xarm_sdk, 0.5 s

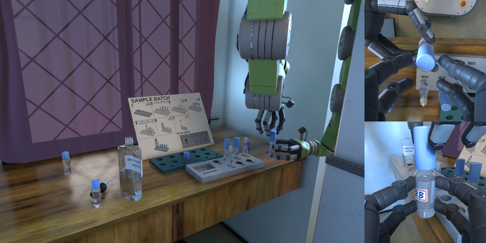R 296 -125 851, 34 94 0, 94 -34 0, 19, tips 19 -17 146, 18 18 145, -18 17 146, -18 -17 146. L 317 -121 925, 0 0 -100, -4 100 0, 33, tips 18 24 147, 18 -24 147, -18 -24 147, -18 24 147. Base. Camera -347 646 1206, 85 -47 -25, -48 -88 1
right.set_servo_cartesian([295.6, -124.9, 850.7, -10.1, -89.8, -100.0])
right.set_gripper_position(127)
right.move_thumb(18.7, -16.8, 146.0)
right.move_index(18.4, 18.1, 145.4)
right.move_middle(-18.4, 17.4, 145.8)
right.move_ring(-18.4, -17.5, 145.9)
left.set_servo_cartesian([317.4, -121.1, 925.1, -179.8, 0.0, -177.4])
left.set_gripper_position(221)
left.move_thumb(18.1, 24.4, 146.5)
left.move_index(18.4, -24.4, 146.6)
left.move_middle(-18.4, -23.8, 146.6)
left.move_ring(-18.4, 24.1, 146.8)
base.move(0.0, 0.0, 0.0)

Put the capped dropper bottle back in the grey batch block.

right.set_servo_cartesian([295.5, -125.0, 850.8, -4.3, -89.8, -105.8])
right.set_gripper_position(30)
right.move_thumb(18.6, 17.3, 125.5)
right.move_index(18.4, -27.5, 114.9)
right.move_middle(-18.4, -29.0, 114.0)
right.move_ring(-18.4, 28.7, 114.2)
left.set_servo_cartesian([315.6, -128.9, 925.7, -180.2, -0.1, -205.0])
left.set_gripper_position(17)
left.move_thumb(18.1, -7.2, 132.6)
left.move_index(18.4, 18.7, 123.9)
left.move_middle(-18.4, 17.6, 125.1)
left.move_ring(-18.4, -18.1, 124.8)
base.move(0.1, -0.1, 0.0)
